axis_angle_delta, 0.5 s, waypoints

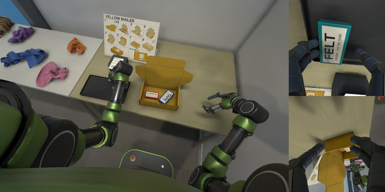R 500 -259 137, 18 54 -82, -95 32 0, 55, tips 0 -37 146, 12 35 147, -12 35 147. L 558 307 36, 14 1 -99, -5 100 0, 72, tips 0 45 145, 12 -44 146, -12 -44 146. Base. Camera 97 15 806, 47 12 -87, 24 -97 0

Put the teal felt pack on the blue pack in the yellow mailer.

right position: 0.0 0.0 0.0; gripper: 5.5; thumb: 0.0 0.0 0.0; index: 0.0 0.0 0.0; middle: 0.0 0.0 0.0
left position: 0.0 0.0 -1.1; rotation: 0.99 0.05 0.11 0.1; gripper: 7.2; thumb: 0.0 0.0 0.0; index: 0.0 0.0 0.0; middle: 0.0 0.0 0.0
base: 0.0 0.0 0.0
